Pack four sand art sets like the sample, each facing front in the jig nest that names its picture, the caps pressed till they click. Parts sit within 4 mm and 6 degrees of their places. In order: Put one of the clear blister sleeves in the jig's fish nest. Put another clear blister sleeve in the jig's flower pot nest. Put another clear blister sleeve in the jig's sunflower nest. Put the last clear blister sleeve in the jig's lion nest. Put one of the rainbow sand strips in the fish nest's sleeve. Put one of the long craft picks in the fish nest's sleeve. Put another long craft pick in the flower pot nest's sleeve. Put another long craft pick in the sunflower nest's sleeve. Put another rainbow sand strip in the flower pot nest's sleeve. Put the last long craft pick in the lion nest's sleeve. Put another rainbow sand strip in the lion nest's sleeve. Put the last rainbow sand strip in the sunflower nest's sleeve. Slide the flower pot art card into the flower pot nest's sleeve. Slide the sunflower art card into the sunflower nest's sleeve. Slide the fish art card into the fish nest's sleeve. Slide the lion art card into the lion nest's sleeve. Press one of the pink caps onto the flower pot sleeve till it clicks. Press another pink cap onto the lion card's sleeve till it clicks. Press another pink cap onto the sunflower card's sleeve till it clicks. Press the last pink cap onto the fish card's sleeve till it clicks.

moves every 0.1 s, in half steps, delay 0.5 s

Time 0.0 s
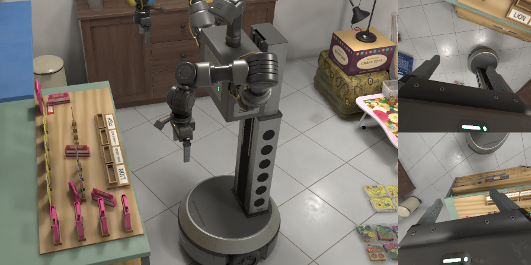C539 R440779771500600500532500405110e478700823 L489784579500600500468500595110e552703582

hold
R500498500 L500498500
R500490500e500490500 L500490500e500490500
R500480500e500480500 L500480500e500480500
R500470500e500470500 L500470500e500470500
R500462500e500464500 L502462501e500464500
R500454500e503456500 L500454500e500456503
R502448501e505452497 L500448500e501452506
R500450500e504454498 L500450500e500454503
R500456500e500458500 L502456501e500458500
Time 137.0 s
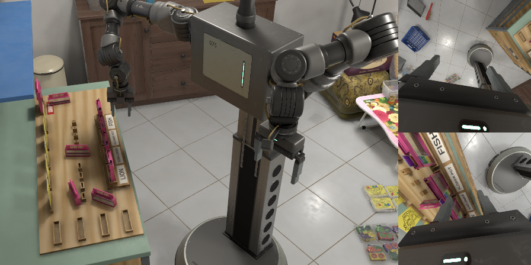C539 R420821676494600499599506516072e415716726 L553721488500600500430500571110e609640518

R465494432503464510500
R465492432503464510500
R466492430503464510500
R465494432503464510500
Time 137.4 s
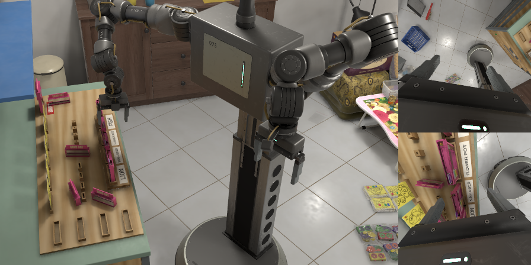C539 R413820663489599498592511538101e409718717 L553721487500600500430500571110e609640518

R465496432505464509500
R465496432505466509500
R465498432504466511500
R465502432506466512500e487498436
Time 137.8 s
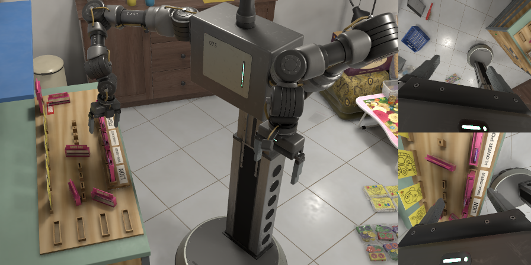C539 R405819647483598496576516563101e402719701 L553721487500600500430500571110e609640518

R466506430507464511500
R465508432507464511500
R465512432507466511500
R465514432507466511500
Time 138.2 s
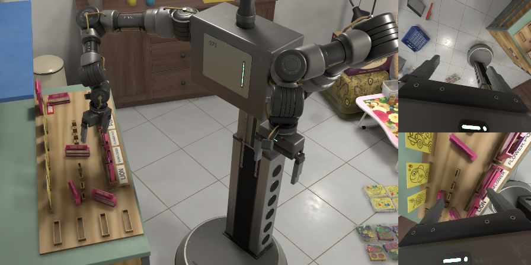C539 R397818633477597494556518581101e398720688 L553721488500600500430500571110e609640518

R466516433509466512500
R466518433509466512500
R465518432509466512500e506506431
R465516432509466512500
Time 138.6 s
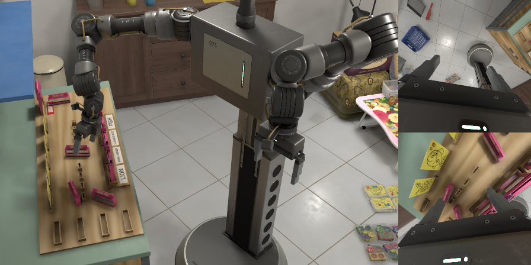C539 R390820618472596493532517593101e397721674 L553721487500600500430500571110e609640518

R465516432510466513500
R468518434511466511500
R472514442510472510500
R474510452508476509500
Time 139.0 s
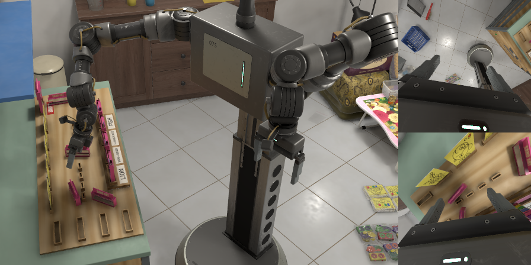C539 R383824604467594491507512599101e398723661 L553721488500600500430500571110e609640518

R482508465505482507500
R487506475503488505500
R493502487500494503500
hold
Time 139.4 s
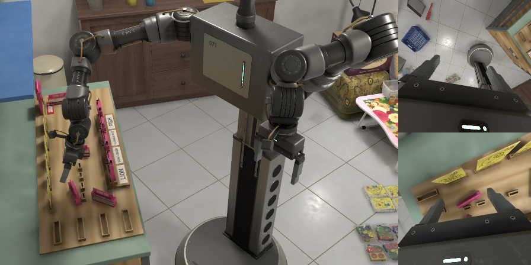C539 R376827590462592490483504598101e400725647 L553721487500600500430500571110e609640518

hold
hold
hold
hold
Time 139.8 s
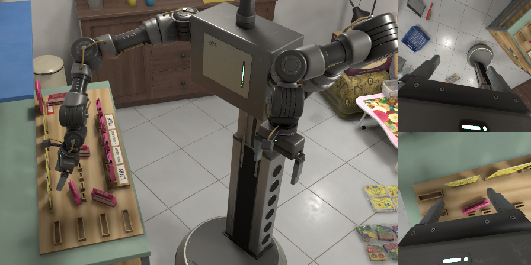C539 R373828584459591489473500596101e402727641 L553721487500600500430500571110e609640518

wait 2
R487506497502500501500
R472510493
R463514492
R462514493
R469512494
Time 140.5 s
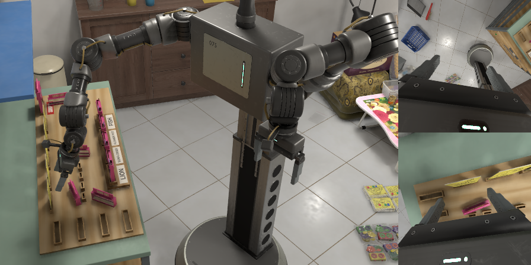C539 R373828584459591488473501596101e402727641 L553721487500600500430500571110e609640518

R478506496
R487502497
hold
R500500500
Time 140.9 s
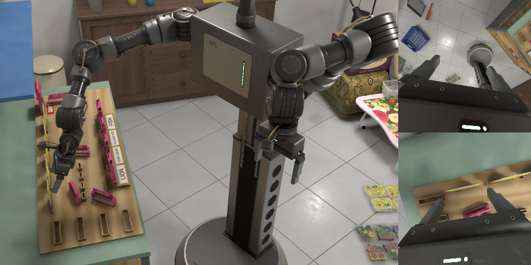C539 R368830583459591489473500596101e403728639 L553721488500600500430500571110e609640518

R500500500500500500483
hold
hold
hold
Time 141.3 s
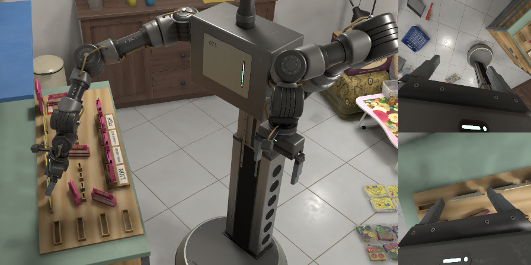C539 R363832582459591489473500596101e405731637 L553721488500600500430500571110e609640518

hold
R502492501
R502482501
R500476500
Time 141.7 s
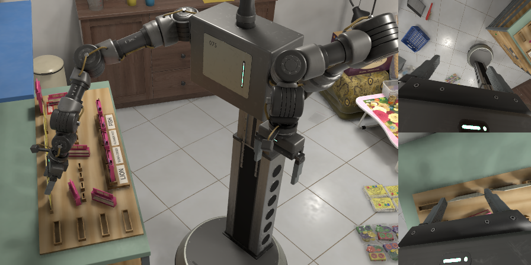C539 R363832582459591489473500596087e405731637 L553721488500600500430500571110e609640518

R500476503
R504472514
R507466526
R512464543e479462542
R519468560501500498500
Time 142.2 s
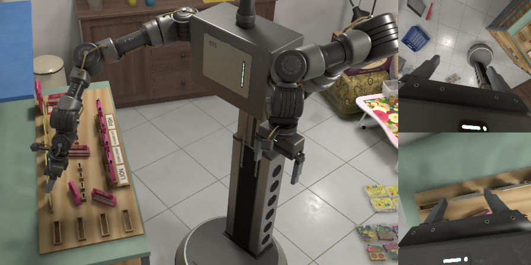C539 R363829582459590489473500596087e404728637 L553721488500600500430500571110e609640518

R525466578
R526462589
R529462596
R530466597501498498500
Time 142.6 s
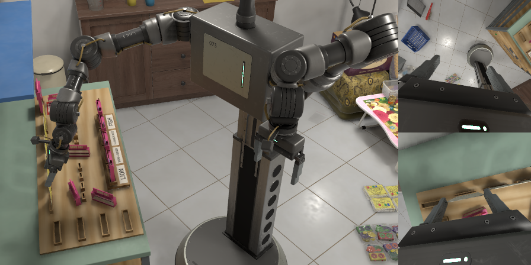C539 R364823587459590489473500596087e401723644 L553721487500600500430500571110e609640518

R531472600
R531476600e502478601
R532478602e509480601
R532482602500500497500e516484606
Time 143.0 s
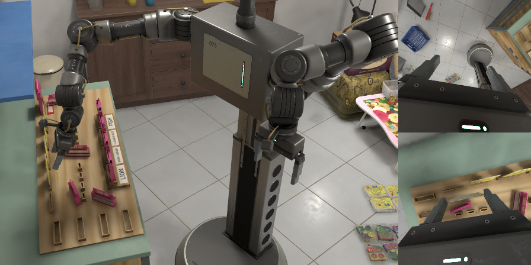C539 R370815605459591489473499596087e397715662 L553721488500600500430500571110e609640518

R533484604
R531482603
R532482602e547508615
R532482602501500498500e554512619
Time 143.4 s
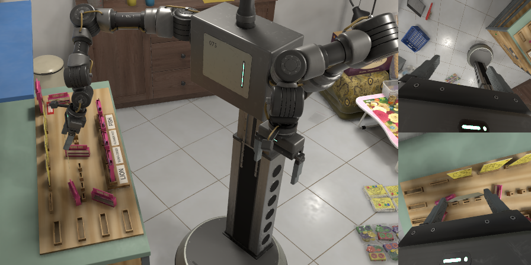C539 R375810623460591489472499596087e396712679 L553721488500600500430500571110e609640518

R531482603
R529482599
R528486588
R523488571
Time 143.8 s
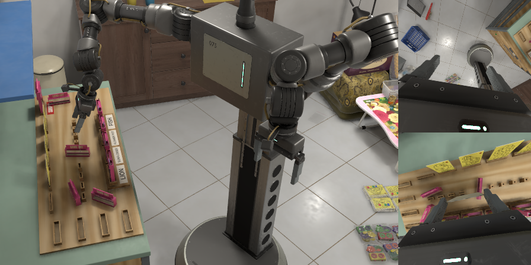C539 R383806647461591488472500596087e404710708 L553721488500600500430500571110e609640518

R516492554501498498500
R512494537
R505496519
hold
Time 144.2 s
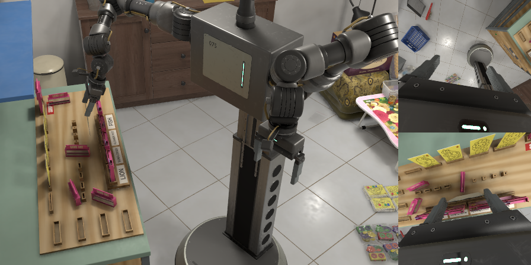C539 R389802667461591489472500596087e419712732 L553721488500600500430500571110e609640518

hold
hold
hold
hold
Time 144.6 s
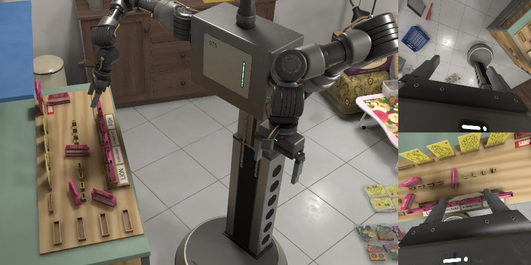C539 R392801676462592489471500596087e427713741 L553721488500600500430500571110e609640518

hold
R509500502500502500500
R515500504
R519500505
R521500506
R521502506
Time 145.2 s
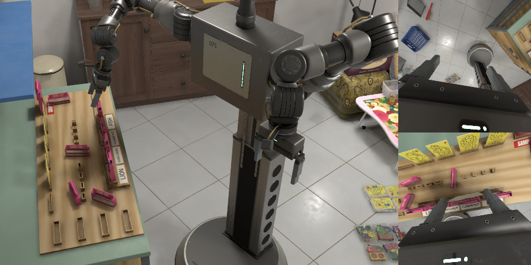C539 R392801676462592489471500596087e427713741 L553721488500600500430500571110e609640518

R519504505
R512512501500502497500
R504520501
R500516500500500500500
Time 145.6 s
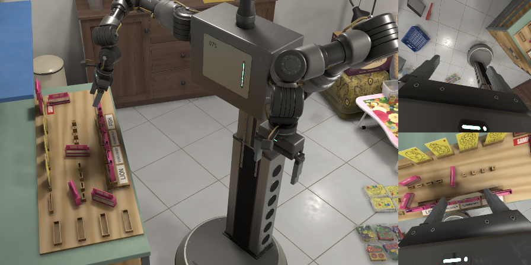C539 R394801677462592489472500596087e428713741 L553721488500600500430500571110e609640518

hold
hold
hold
hold
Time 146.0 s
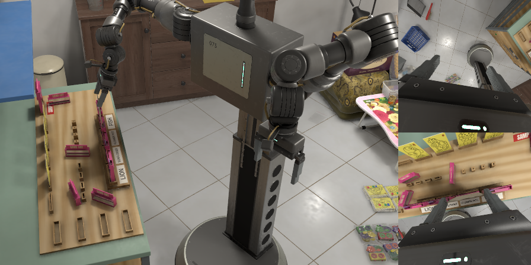C539 R398802677463592489473500596087e429713742 L553721488500600500430500571110e609640518

hold
hold
hold
R500522500
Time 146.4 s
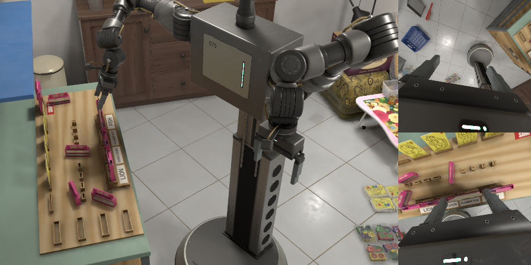C539 R398804678462592489473500596087e429713742 L553721488500600500430500571110e609640518

R500546500
R500566500
R500576500
R502576501
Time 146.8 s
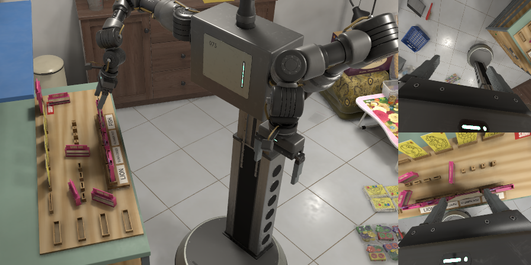C539 R398804678462592489472500596087e429713742 L553721488500600500430500571110e609640518

R502564501
R502546501
R502530501
hold
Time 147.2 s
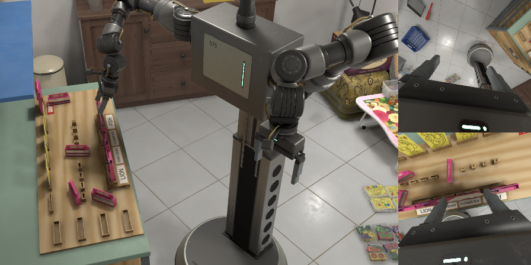C539 R398814677462592490473500596087e424714737 L553721488500600500430500571110e609640518

R501504498
hold
R500500500
hold
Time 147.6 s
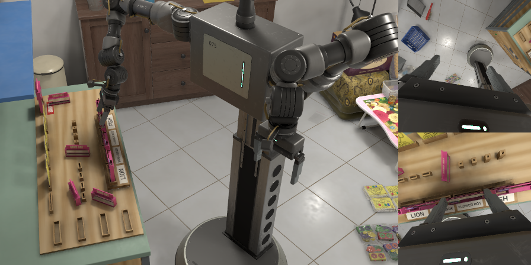C539 R398826678462592490473500596087e419716731 L553721488500600500430500571110e609640518

R500500500500500500514
hold
hold
hold
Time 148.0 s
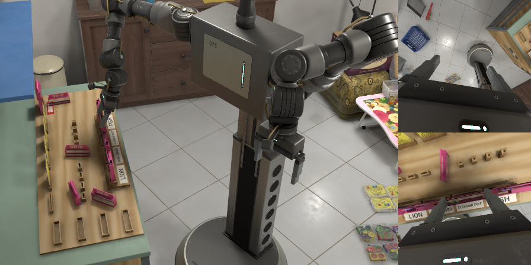C539 R398827678462592489472500596087e418716731 L553721488500600500430500571110e609640518

R500494500
R500482500
R500474500
R502472501
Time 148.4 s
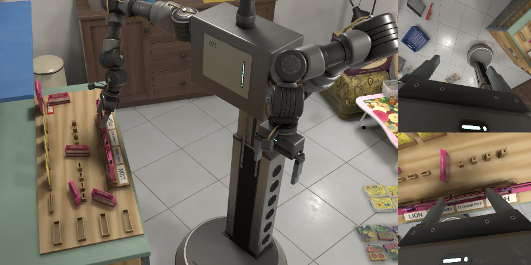C539 R398827678462592489472500596101e418716731 L553721488500600500430500571110e609640518

R493472502
R481472508
R464478517
R447490525
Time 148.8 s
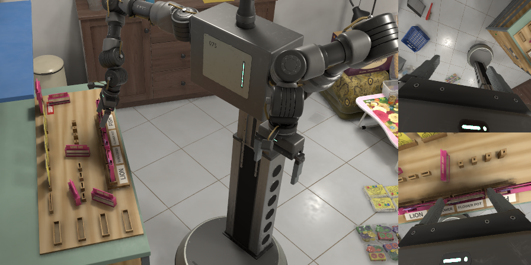C539 R398825678462592489472500596101e420715733 L553721488500600500430500571110e609640518

R431502532
R416508539499502502500
R410512544
R405514543500500503500
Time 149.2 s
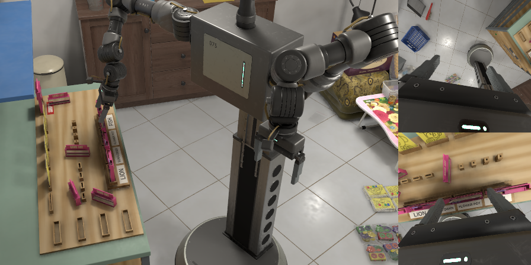C539 R397820678462592489472500596101e423714736 L553721488500600500430500571110e609640518

R405516543500500503500
R408518542
R407520544500502503500
R409520545
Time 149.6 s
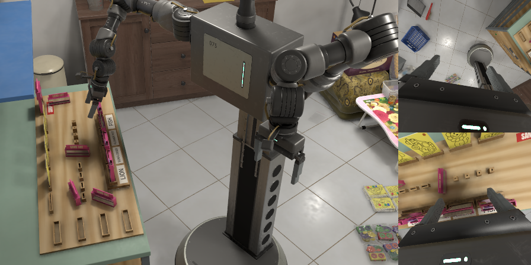C539 R381820686462592489473500596101e424713737 L553721488500600500430500571110e609640518

R414520542500500503500
R427516534
R443514527
R460510519499502502500
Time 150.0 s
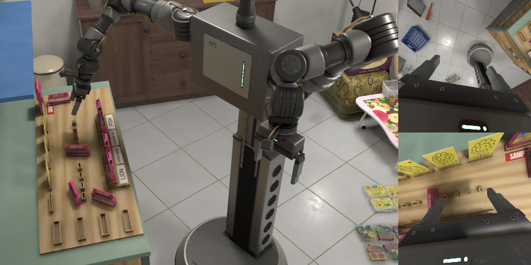C539 R361823695461591489473500596101e419715732 L553721488500600500430500571110e609640518

R475504513
hold
R499500502502500501500
hold
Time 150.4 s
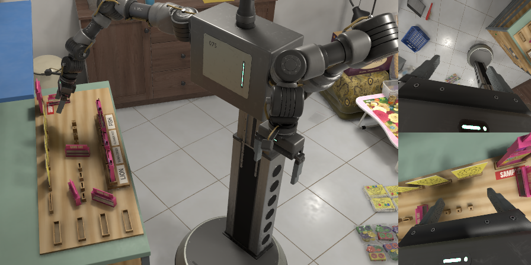C539 R344827703460591489473500596101e413719723 L553721488500600500430500571110e609640518

hold
hold
hold
hold
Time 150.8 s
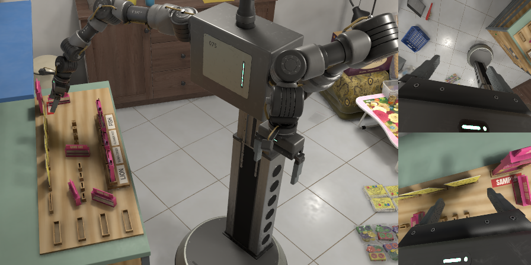C539 R339828705459591489474500597101e411720721 L553721488500600500430500571110e609640518

hold
hold
R500498503
hold
hold
R500500500
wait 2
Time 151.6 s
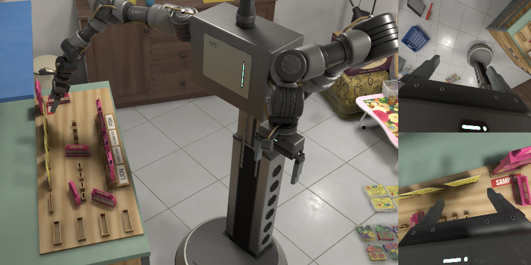C539 R339828705459591489474500597101e411720721 L553721488500600500430500571110e609640518

R487504495
R472510491
R461514488500498500500
R460512489
R467510490
R475508493
R487504497
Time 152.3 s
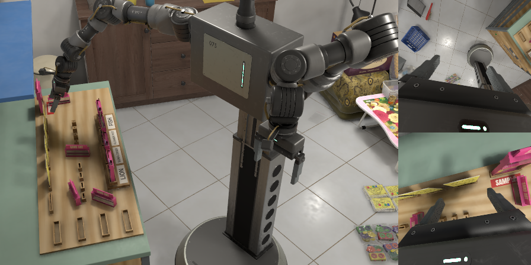C539 R339829705459591489474500597101e411721720 L553721488500600500430500571110e609640518

hold
hold
R500500500500500500483
hold
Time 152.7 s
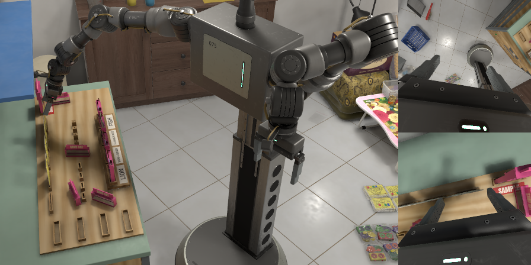C539 R330832702460591489473500596101e407727710 L553721487500600500430500571110e609640518

hold
hold
hold
hold
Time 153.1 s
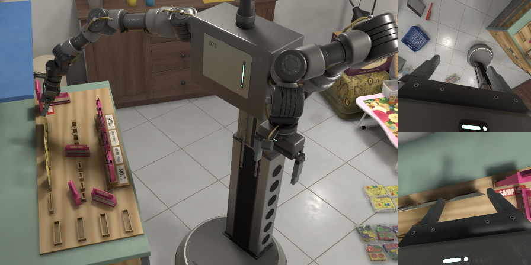C539 R329832702459591489473500596101e406728709 L553721488500600500430500571110e609640518

R502498501
R502490501
R500482500
R501478498
R504476498
R512472491
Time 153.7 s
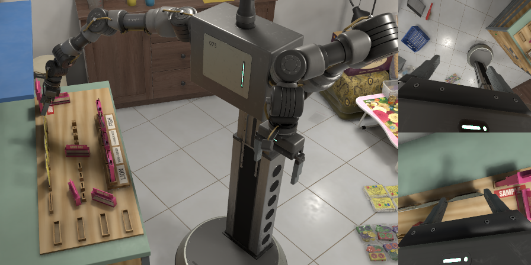C539 R329832702459591489473500596087e406728709 L553721488500600500430500571110e609640518

R523468480
R540472468
R552476460
R566476448
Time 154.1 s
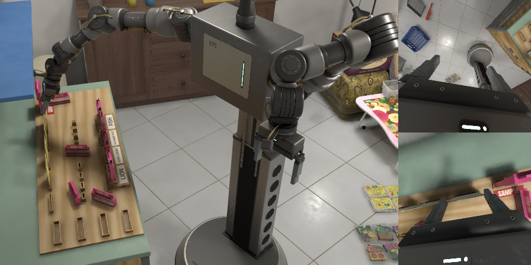C539 R329829702459591489473500596087e407724712 L553721488500600500430500571110e609640518

R579474438500500497500
R586472433
R584470431
R584470431
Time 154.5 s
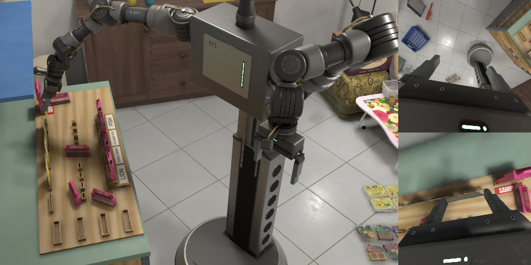C539 R335823697459591489473500596087e410718719 L553721488500600500430500571110e608640518

R586472433
R585474434500500497500
R583472433
R586472430
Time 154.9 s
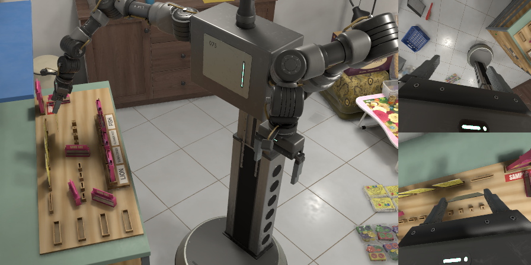C539 R349818687460591489473500596087e414715726 L553721488500600500430500571110e608640518

R584472431e473494463
R586472430500498497500
R583472433
R574478441
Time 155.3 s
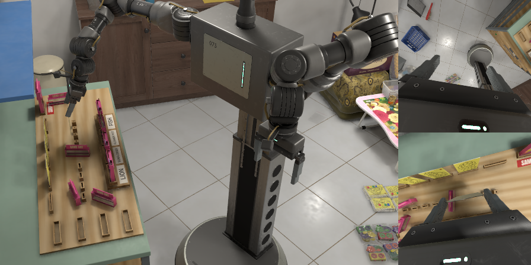C539 R369811671460591489473500596087e416713728 L553721488500600500430500571110e609640518

R561482451
R547486463
R533492475
R517496485
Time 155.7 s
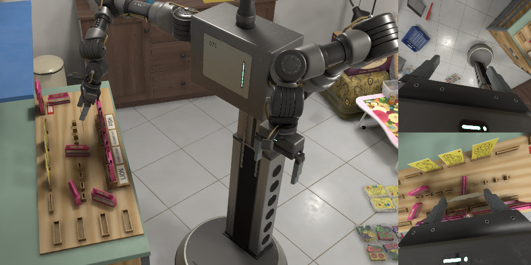C539 R387804657461591488472500596087e409712719 L553721488500600500430500571110e608640518

hold
R502500501501500498500
hold
R500500500
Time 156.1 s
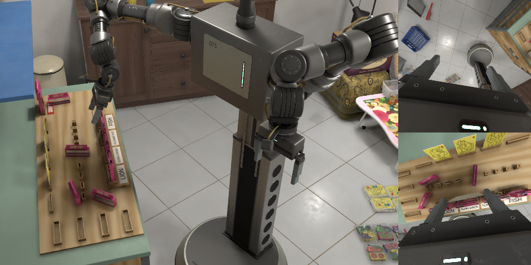C539 R398801648461591488472500596087e404712708 L553721487500600500430500571110e608640518

hold
hold
hold
hold
